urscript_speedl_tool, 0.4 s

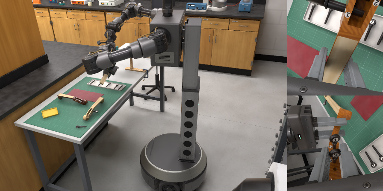R -286 727 1766, -3 63 -78, -52 65 55, 19. L -305 811 1683, -33 81 48, 87 46 -18, 28. Base. Camera 1759, -2 51 86, 100 4 0

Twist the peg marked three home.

speedl(in_tool([0.004, 0.001, -0.002, -0.01, 0.00, 0.01]), a=5) # right
rq_move(176) # right
speedl(in_tool([0.000, 0.003, 0.001, 0.01, 0.00, 0.03]), a=5) # left
rq_move(255) # left
set_base([0.000, 0.000, 0.000])
